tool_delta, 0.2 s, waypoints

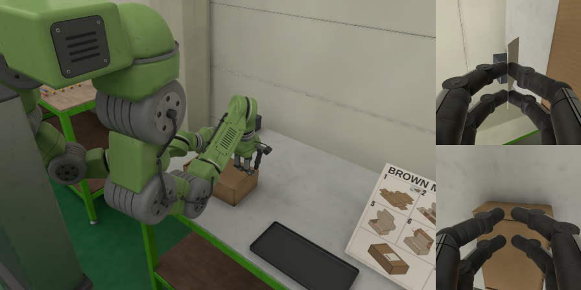R 111 658 882, 16 97 21, -59 26 -77, 6, tips 18 -11 146, 18 11 146, -18 11 146, -18 -11 147. L 19 623 997, 57 41 72, -25 91 -32, 0, tips 18 4 147, 18 -7 147, -18 -6 146, -18 6 146. Base. Camera 1614, 0 54 84, 100 0 0

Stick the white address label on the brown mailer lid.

R500500500500500500501t500499500i500501500m500501500r500499500 L517530481500499500500t500489495i500519490m500516492r500488494 B500500500
